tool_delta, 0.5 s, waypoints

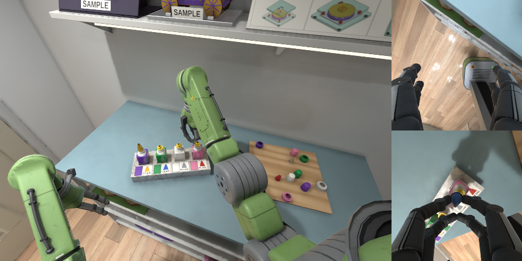R -8 511 471, 1 100 0, 69 -1 -73, 14, tips 19 -15 146, 18 15 146, -18 6 144, -18 -7 144. L -391 613 218, 0 100 0, 99 0 17, 126, tips 18 74 147, 18 -74 147, -18 -74 147, -18 74 147. Base. Head -10 45. Camera 687, 0 71 71, 100 0 0

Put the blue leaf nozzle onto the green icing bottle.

R401437497501500473486t500509496i500488495m500495498r500505498 L500500500500500500500 B500500500
